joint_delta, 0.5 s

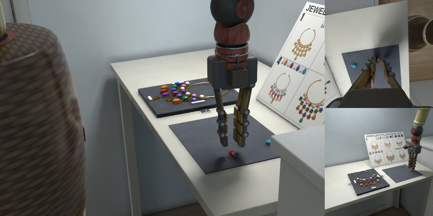R joints 2 33 44 89 1 13 103, 523 -14 831, 0 0 -100, -96 27 0, 21. Torso joints 373. Camera 57 -674 1246, 39 83 -39, 89 -44 -6

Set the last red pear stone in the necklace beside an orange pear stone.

R501517503488495493468500
